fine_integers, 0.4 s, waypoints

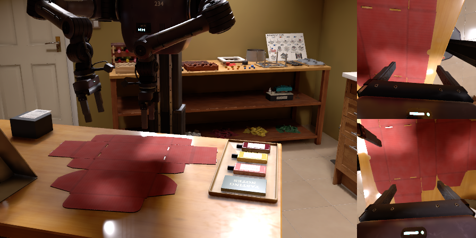R 522 -96 1070, 0 17 -98, 100 8 2, 110. L 334 33 991, 3 0 -100, -100 -8 -3, 110. Base. Camera 1645 437 1445, -93 -20 -31, -21 98 0
52204,-9642,107029,-20494,-22186,-1974,11000,33398,3256,99096,-22867,21206,-404,11000,0,0,0

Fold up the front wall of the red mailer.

52470,-8313,103898,-20502,-22192,-1956,10000,33388,3215,99025,-22871,21200,-407,11000,4,-2,2
